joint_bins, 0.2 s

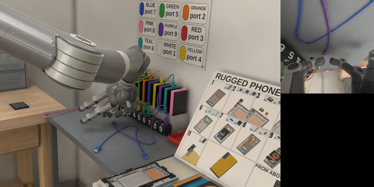R joints 72 111 82 90 113 -74 68, 637 -96 35, 19 46 -86, -84 53 9, 12, tips 0 -19 158, 30 124 157, 0 17 160, -30 122 159. Torso joints 917. Base. Camera -263 -810 473, 80 53 -29, 56 -83 4

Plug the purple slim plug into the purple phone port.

131 126 121 136 112 144 156 20 128 128 128 128 128 128 128 128 128 128 128 128 128 128 128 128
